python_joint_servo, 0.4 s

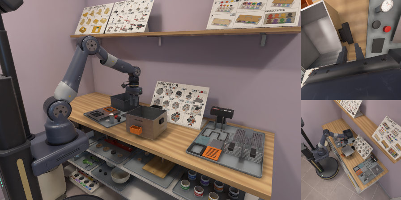R joints 14 37 78 -1 68 162, 520 -120 157, -6 -1 -100, -8 100 0, 26. Torso joints 505. Base. Camera -357 -882 563, 78 55 -31, 58 -82 0
arm.servo_j([0.246, 0.646, 1.359, -0.022, 1.193, 2.828])
arm.gripper.move(0.026)
torso.move(0.505)
base.move(0.000, 0.000, 0.000)

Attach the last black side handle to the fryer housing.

arm.servo_j([0.243, 0.634, 1.333, -0.024, 1.232, 2.805])
arm.gripper.move(0.034)
base.move(0.000, 0.000, -0.001)
